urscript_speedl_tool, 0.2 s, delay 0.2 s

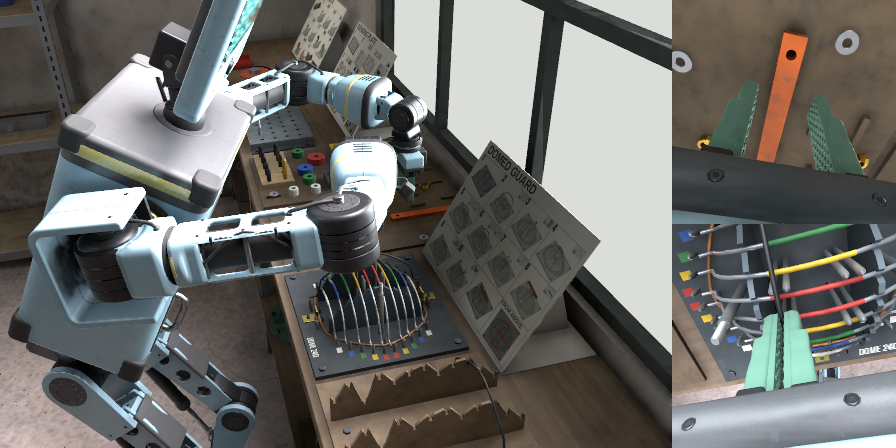R 29 739 1112, 0 100 0, 23 0 -97, 3. L 142 796 1441, 0 100 0, -23 0 97, 40. Base. Camera 868, -2 52 85, 100 4 0

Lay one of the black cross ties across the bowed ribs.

speedl(in_tool([0.000, 0.004, 0.039, 0.00, 0.00, -0.02]), a=5) # right
rq_move(255) # right
speedl(in_tool([0.000, 0.000, 0.000, 0.00, 0.00, 0.00]), a=5) # left
rq_move(163) # left
set_base([0.000, 0.000, 0.00])
